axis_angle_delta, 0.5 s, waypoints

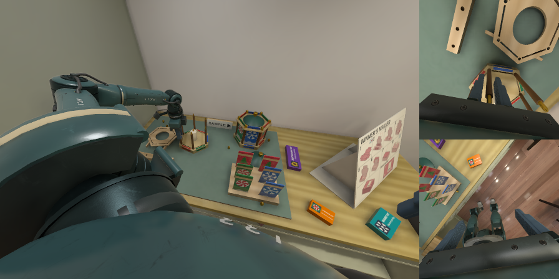R 330 -125 398, 0 0 -100, 0 -100 0, 110. L 332 572 101, 0 1 -100, 69 72 0, 23. Base. Head 48 44. Camera 85 61 593, 48 54 -69, 74 -67 0

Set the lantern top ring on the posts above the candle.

right position: 0.0 0.0 0.0
left position: -1.0 3.3 8.2; rotation: -0.01 -0.01 1.00 16.4; gripper: 6.1
base: 0.0 0.0 0.0
